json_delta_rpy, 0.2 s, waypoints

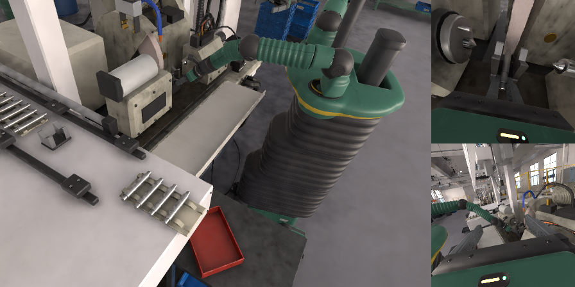R 360 -412 1378, 61 79 -7, 80 -61 2, 110. L 714 -65 1031, 69 -21 -70, -29 -96 0, 19. Base. Camera 353 1183 1878, 6 -71 -70, -97 -21 12

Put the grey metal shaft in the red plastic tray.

{"right": {"position": {"x": -0.4, "y": 0.3, "z": 0.2}, "rotation": {"roll": -0.1, "pitch": 0.0, "yaw": 0.0}}, "left": {"position": {"x": -0.7, "y": 0.1, "z": 1.9}, "rotation": {"roll": -0.1, "pitch": -0.1, "yaw": 0.0}, "grip": 0.00}, "base": {"forward": 0.1, "left": 0.0, "turn_left": 0.0}}
